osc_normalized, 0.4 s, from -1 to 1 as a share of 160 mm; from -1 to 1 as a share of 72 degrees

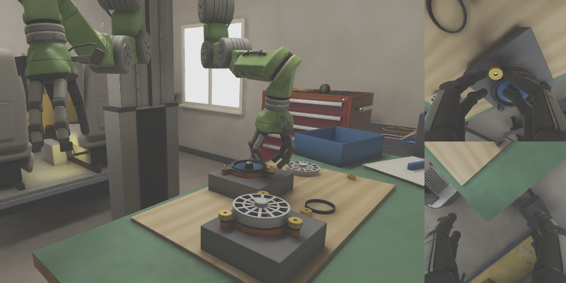R 357 -503 235, 15 2 -99, 78 -61 11, 126, tips 18 -74 147, 18 74 147, -18 74 147, -18 -74 147. L 476 -19 103, -14 11 -98, -62 -79 0, 29, tips 19 23 147, 18 -22 146, -18 -22 146, -18 22 147. Base. Camera 907 -726 351, -65 72 -23, 74 67 1

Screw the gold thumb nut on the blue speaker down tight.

[0.000, 0.000, 0.000, 0.000, 0.000, 0.000, -1.00, 0.000, 0.000, 0.000, 0.000, 0.000, 0.000, 0.000, 0.000, 0.000, 0.000, 0.000, 0.000, -0.003, -0.006, -0.003, 0.002, -0.002, 0.034, 0.53, 0.000, 0.000, 0.000, 0.000, 0.000, 0.000, 0.000, 0.000, 0.000, 0.000, 0.000, 0.000, 0.000, 0.000, 0.000]
